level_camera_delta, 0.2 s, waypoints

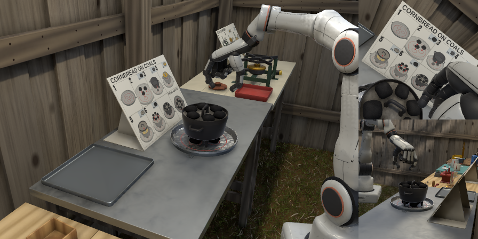R 170 410 1187, 0 100 1, -88 -1 48, 35, tips 22 27 166, 22 106 168, 9 62 106, -14 57 93, -30 56 84. Base. Camera 638, 1 42 91, 100 -2 0

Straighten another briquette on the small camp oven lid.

R487504486500482500498t501503492i500497493m500500500r500499499l500500500 B500500500
